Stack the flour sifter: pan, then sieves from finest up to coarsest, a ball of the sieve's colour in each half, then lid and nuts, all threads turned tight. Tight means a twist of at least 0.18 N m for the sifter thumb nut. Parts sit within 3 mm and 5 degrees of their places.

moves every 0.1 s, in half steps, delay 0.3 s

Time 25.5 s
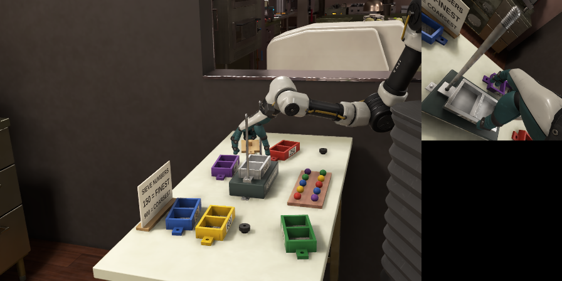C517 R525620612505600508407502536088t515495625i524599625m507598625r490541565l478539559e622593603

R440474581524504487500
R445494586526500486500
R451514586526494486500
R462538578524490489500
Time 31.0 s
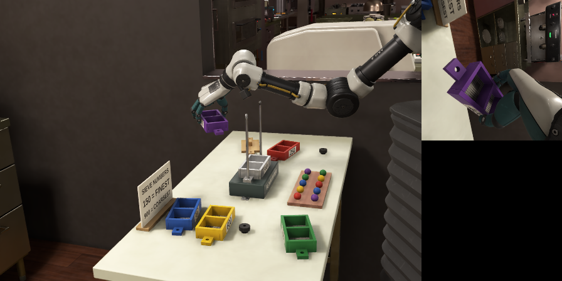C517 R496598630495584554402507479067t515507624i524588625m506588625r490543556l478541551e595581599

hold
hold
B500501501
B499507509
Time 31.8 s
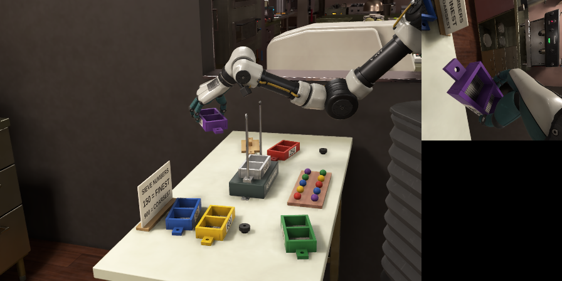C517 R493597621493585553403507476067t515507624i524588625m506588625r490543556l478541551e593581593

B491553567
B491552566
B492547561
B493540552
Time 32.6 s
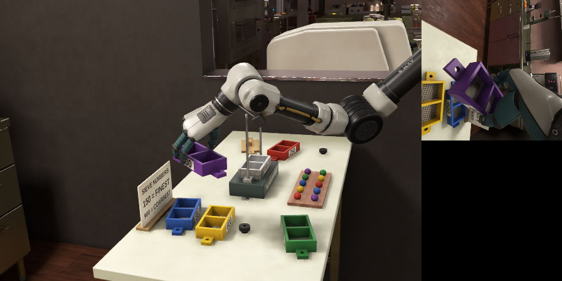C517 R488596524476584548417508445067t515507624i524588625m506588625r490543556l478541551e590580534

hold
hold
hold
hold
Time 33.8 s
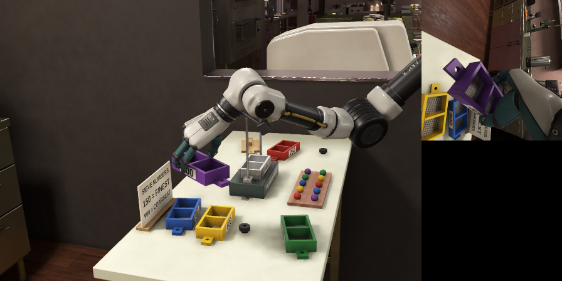C517 R487601519473584546420508440067t515507624i524588625m506588625r490543556l478541551e591582530

R497600449498460502500
R497600449498462502500
R498598451498464500500
R496588456500470500500
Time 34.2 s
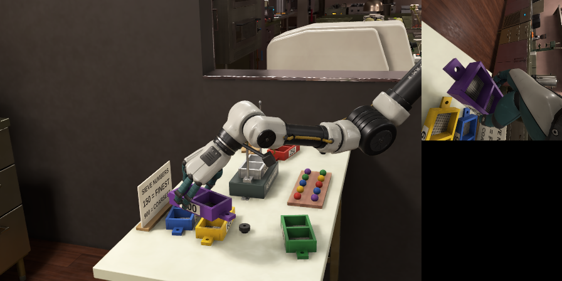C517 R486621508463584539437508423067t515506624i524588625m507588625r490543556l478541551e594585526

R497572466500480500500
R500554480498490500500
R505536493498496500500
R504516501
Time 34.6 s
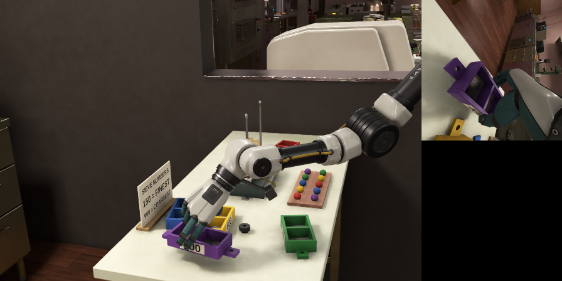C517 R484640500456584531453508412067t516506624i523588625m507588625r490543556l478541551e592583519

Rt501534494
hold
hold
R502498500t501526497i499486499m500487498
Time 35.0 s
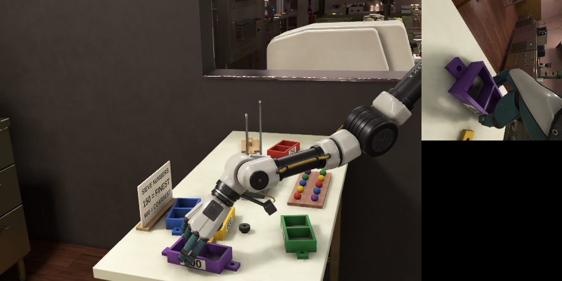C517 R484646499455585529455507411067t515506624i523588625m507588625r490543556l478541551e591582517

Rt500509500i500495500m500496500
Rt500499500i500501500m500501500
Rt500497500i500503500m500503500
Rt501496500i500505500m500505500
Rt501488500i500510501m500513500r500498504l500499501
Rt501490500i500509500m500509500r500499504l501498505
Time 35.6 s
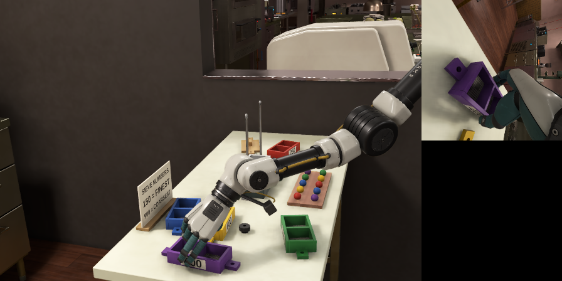C517 R484646499456585529455507411071t514504624i524590625m507590625r490543556l478541551e591582517

Rt500495500i500503500m500504500r500498507l500499504
R504490499t500501500i500498499l500499503
R504474499i500503498r500500503l500500502
R504454499i501506498r500500502
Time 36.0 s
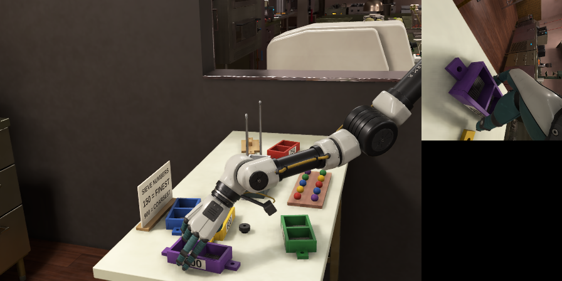C517 R484646499456585529455507411091t515493624i523598627m507600626r490541560l478540555e591582517

R509436502498506500500r500500502l501500502
R520426506493514497500
R542430513489522494500r500500502l500500502
R562440519484530493500l500500502
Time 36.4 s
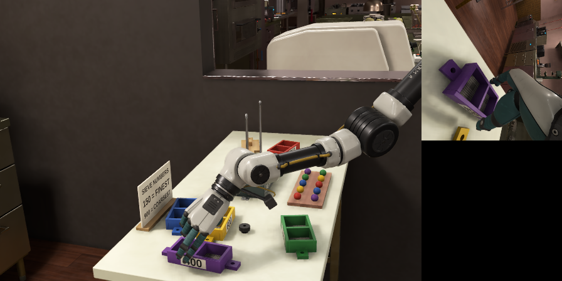C517 R485639499456585529454507412088t515495624i524596627m507599626r490541564l478539557e593584520

R573454523484536493500
R576464520482538492500
R574474519482536492500
R571480517482536492500
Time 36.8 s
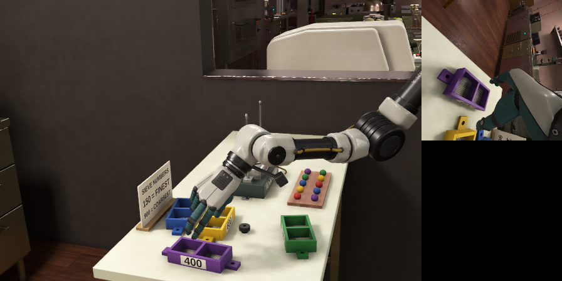C517 R495627503465589529438501422088t515495624i524597627m507599626r490541566l478539559e602590529

R569486518484538491500
R569492518484538491500
R569498518482538492500
R568502520482536492500
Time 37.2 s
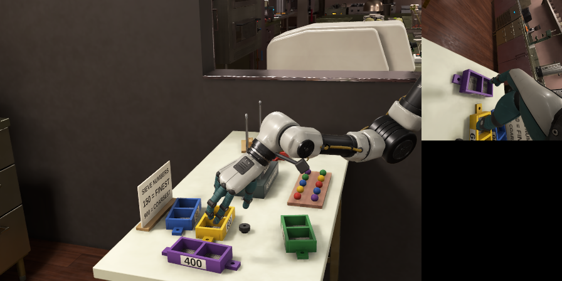C517 R510623506477594524420496440088t515495624i524597627m507599626r490541566l478539559e612595537

R568506522482536492500
R568512522482536492500
R571518523484538491500
R573522525484538491500
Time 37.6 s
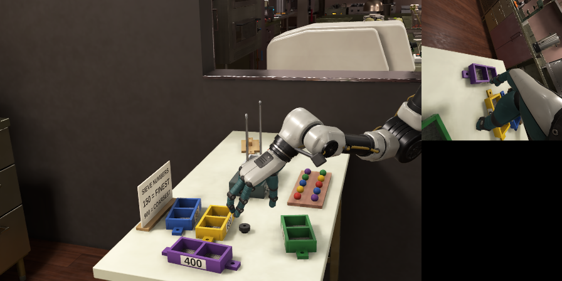C517 R524624510487598517407494463088t515495624i524597627m507599626r490541566l478539559e622597545

R575526526484536491500
R576532528484534491500
R564534523487528495500
R545530517491518496500
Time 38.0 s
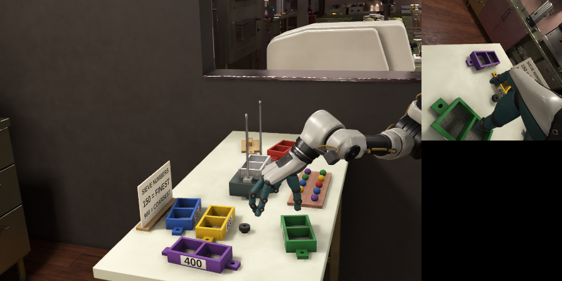C517 R539629515496600507401497489088t515495624i524597627m507599626r490541566l478539559e634597552

R522518507
hold
hold
hold
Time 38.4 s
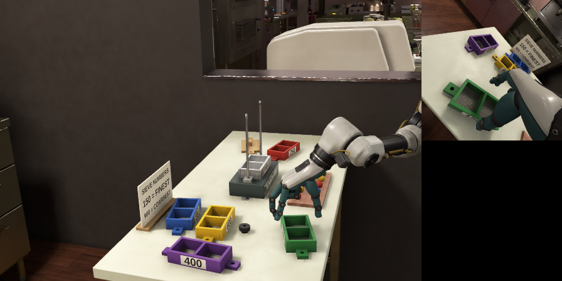C517 R549635519500600500400500503088t515495624i524597627m507599626r490541566l478539559e643596557

R502496498500502500500
hold
R502498498500500500500
hold
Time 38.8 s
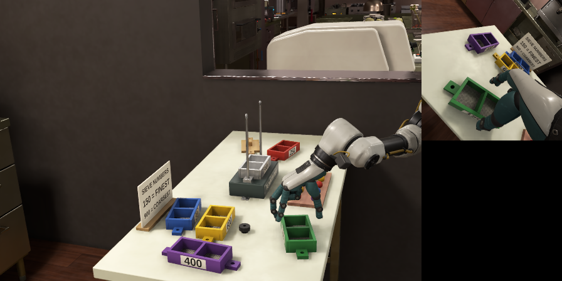C517 R549635519500600500400500504088t515495624i524597627m507599626r490541566l478539559e643596557

R500502498t500502500i500503499m500498500
R500520498
R500538498
R500546498i500503498
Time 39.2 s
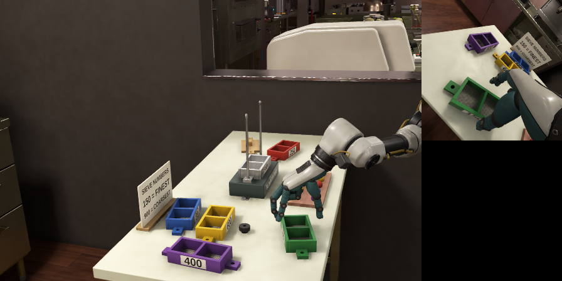C517 R549635519500600500400500504087t515495625i524596627m507599626r490541566l478539559e643596557

R499542496i500504498
R502524498i500504498
R502508498t500504501i500507499m500498500
Rt500515502i500501500m500493500r500500498l500500498
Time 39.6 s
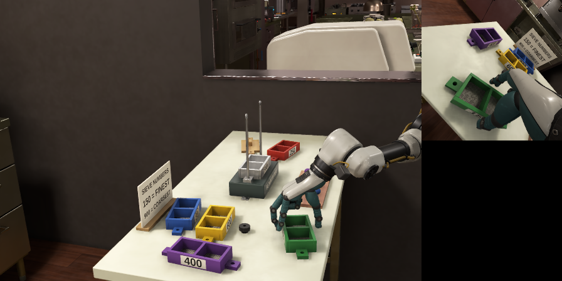C517 R549644519500600500400500503084t515497625i523595627m507597626r490541566l478539559e645597554

Rt500517501i500498500m500492500r500500497
Rt500515500i500495501m500493499l501500497
Rt500489498i500501498m500504499r500499502l501500502
Rt499491499i500504499m500499500
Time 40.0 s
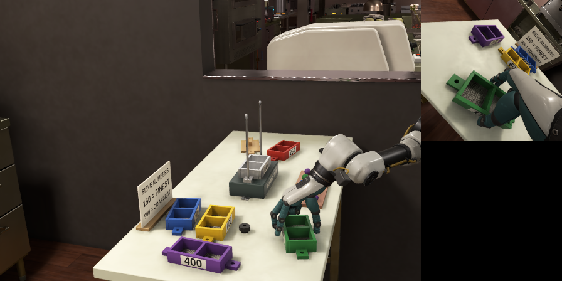C517 R549645519500600500400500504072t515508626i523597627m507592626r490541565l478539558e646598553

R497498497t500498499i500503499m500496500r500500501l500500501
Rt500495499i500499499m500503500r500501500l500500501
hold
Rr500500501
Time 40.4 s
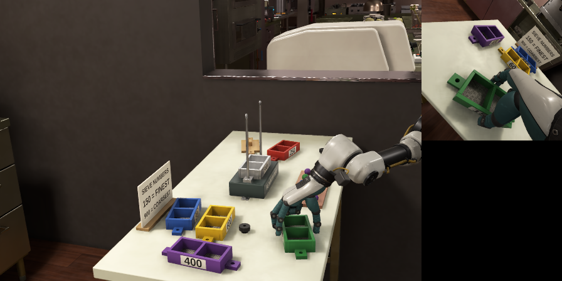C517 R549645519500600500400500504079t515502625i523599626m507592625r490540566l479539559e646598553

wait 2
Rt500506500i501493500m500495500
hold
Rt500506500i500493500m500495500
Rt500506500i500493500m500495500
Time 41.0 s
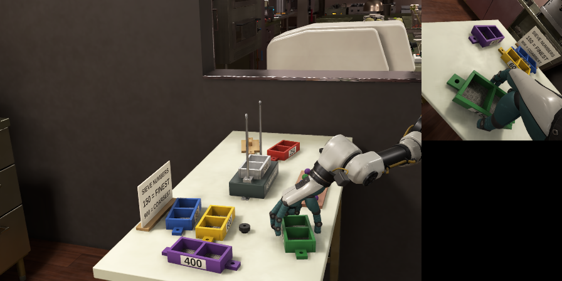C517 R548645519500600500400500504084t515498624i523596625m507597625r490540566l479539560e645598553

Rt500506500i500494500m500495500
Rt500501500i500499500m500495500
Rm500499500
Rt501514500i499493500m500495499r500500498l500500499
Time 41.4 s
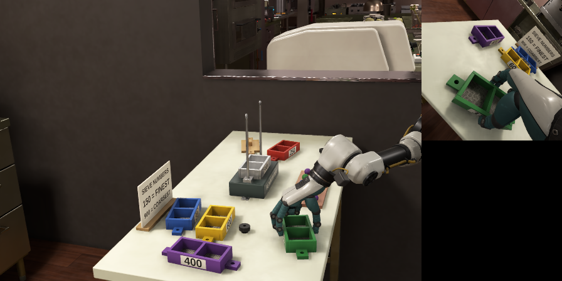C517 R548645519500600500400500504070t515504624i524588625m507590625r490540566l479539560e645598553

Rt501527498i499486500m500490499r500500497l500500497
Rt502536495i499481499m499485498
R500490498m499485498r500500497l501500497
R498476498t502535495i498481499m499484498r500500497l501501497
R487454495500498500500
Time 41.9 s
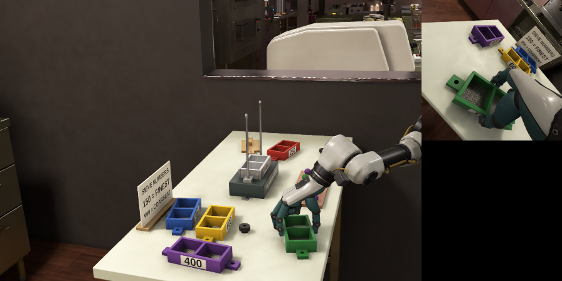C517 R548645519500600500400500504067t515506624i524587625m507588625r490540564l479539558e645598553

R467436491500496500500r500500497l500500498
R448420487500494500500l500500498
R435412484502492500500r499500497l500500498
R431408482502490500500
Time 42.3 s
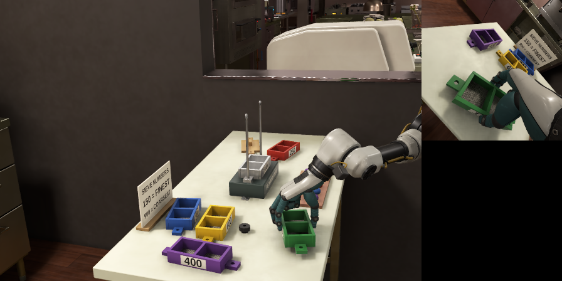C517 R546638518500600500400500502066t515506624i523587625m506587625r491540561l479540555e641597555

R429406483500490500500r500501498l500501498
R429408483500492500500
R427408483
R429408483r499501499l500501499
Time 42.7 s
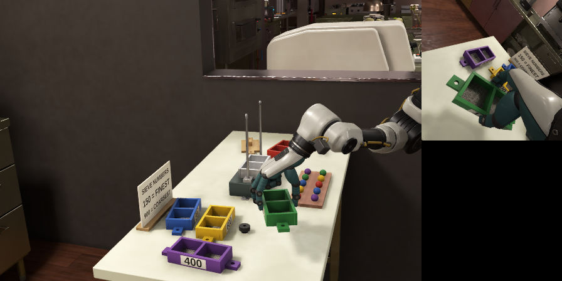C517 R532621515500600500400500496066t515506624i523587625m506587625r490540558l479540552e624594555

R429406483
R429408483
R429410483r500502499
R429410485
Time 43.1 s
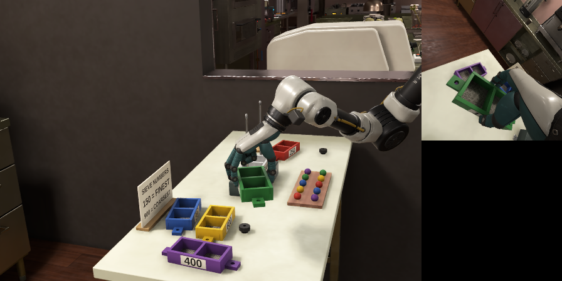C517 R517603512500600500400500494066t515506624i523587625m506587625r490541557l478542551e606589547

R429410485
R439420485
R456438487
R476460493
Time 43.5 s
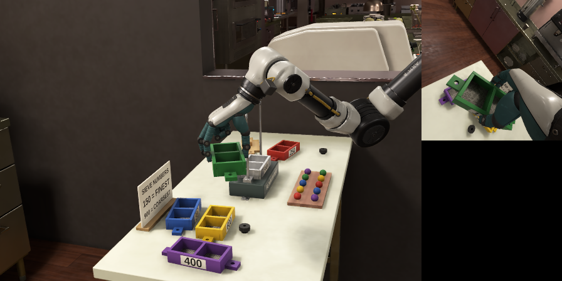C517 R502586509501600500400501494066t515506624i523587625m506587625r490543556l478542551e590580534

R491478498
hold
hold
hold
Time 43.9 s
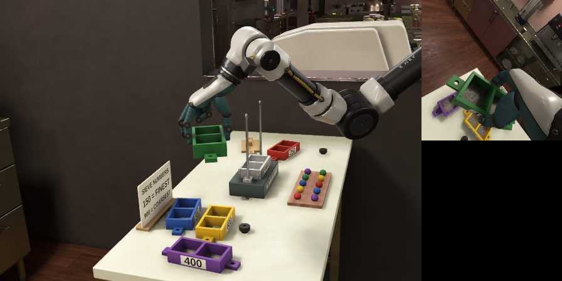C517 R495577507501600500400501494066t515506624i523587625m506587625r490543556l478542551e583573527

hold
hold
hold
R506494499
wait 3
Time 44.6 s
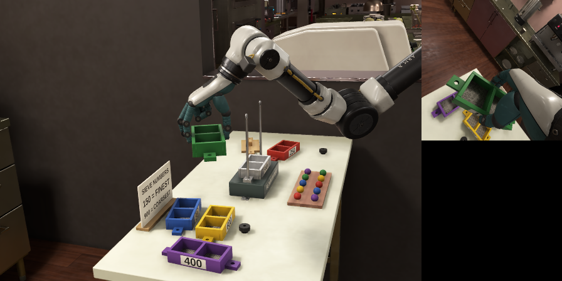C517 R495578507500600500400500494066t515506624i523587625m506587625r490543556l478542551e583574527

B500500499
B497496493
B492490481
B486483467
B481478455
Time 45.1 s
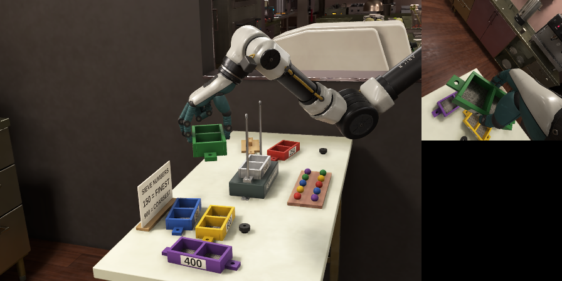C517 R495577508500600500400500495066t515506624i523587625m506587625r490543556l478542551e583574529

B477473447
B474470441
B473470440
B474471441
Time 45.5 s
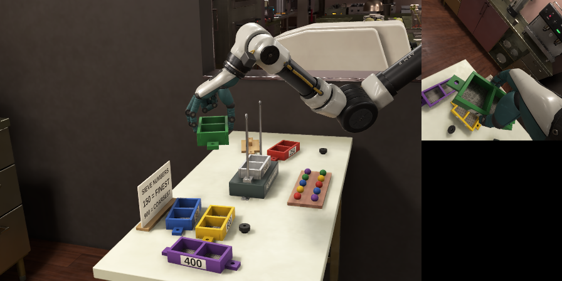C517 R501577538500600500400500506066t515506624i523587625m506587625r490543556l478542551e592574553

B476473445
B479477452
B484482463
B490488475
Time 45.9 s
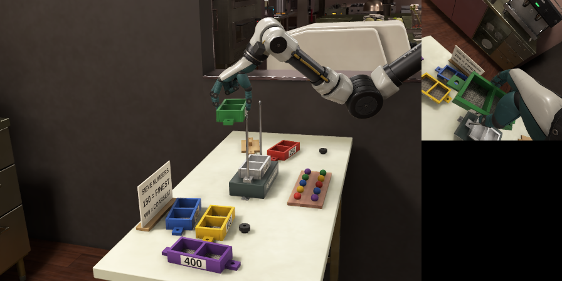C517 R517577585500600500403500524066t515506624i523587625m506587625r490543556l478542551e609574581

B496495489
hold
hold
hold
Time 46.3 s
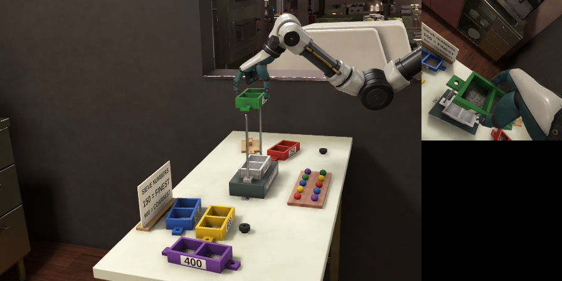C517 R530577609500600500406500533066t514506624i523587625m506587625r490543556l478542551e618574593

hold
hold
hold
R503496497
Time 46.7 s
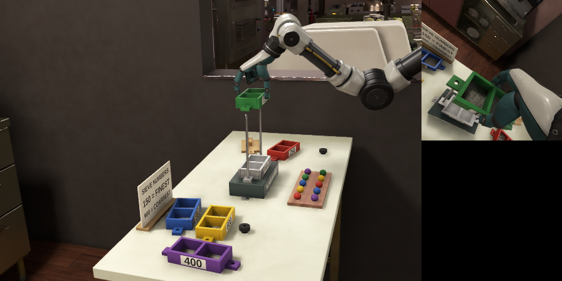C517 R529577608500600500406500533066t514506624i523587625m506587625r490543556l478542551e618574593

hold
hold
hold
hold
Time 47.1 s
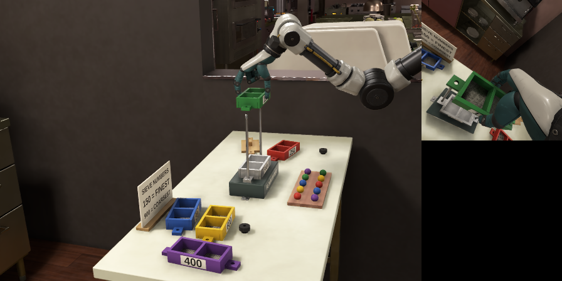C517 R529578609500600500406500533066t514506624i523587625m506587625r490543556l478542551e618574593

R503498497
R502504498
R501508496498500502500
R501508496
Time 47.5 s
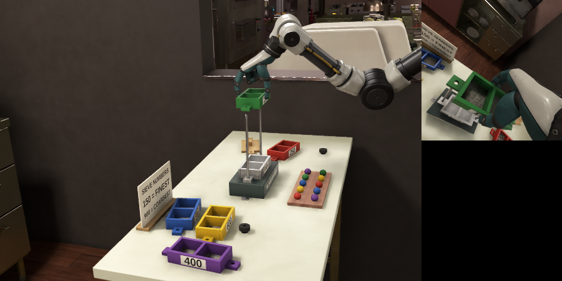C517 R529578609500600500406500533066t514506624i523587625m506587625r490543556l478542551e618574594

R502506498
R503506497
R503508497
R502508498
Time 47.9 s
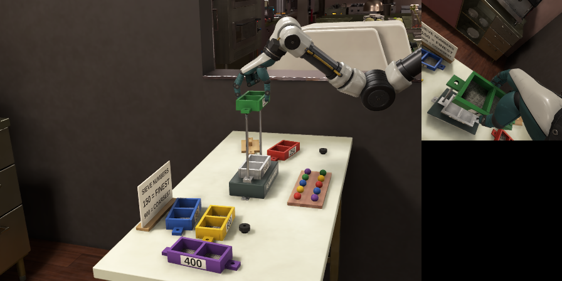C517 R529580608499600499406500533066t514506624i523587625m506587625r490543556l478542551e619575594

R502508498
R502506498t501535494i500481498
R503506497
R504508499
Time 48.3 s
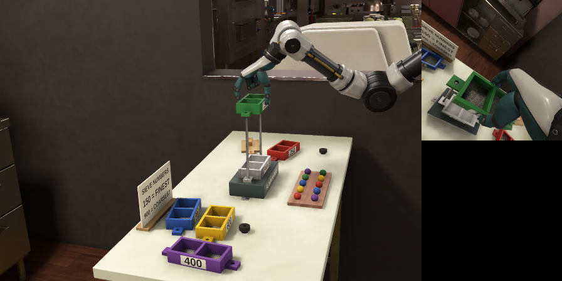C517 R529583608499600499406500533066t514506624i523587625m506587625r490543556l478542551e620576594

R504508499
R502508500
R502506498
R502492500
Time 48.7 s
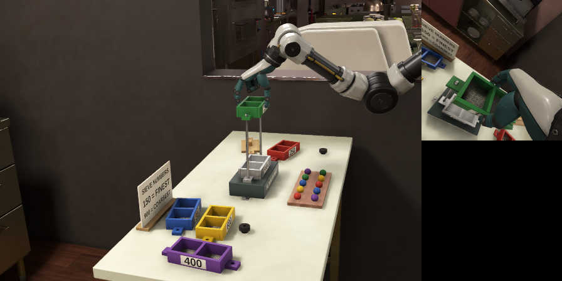C517 R529585608499600499406500533066t514506624i524587625m506587625r490543556l478542551e621577594

hold
hold
R503494497
Rt503535495
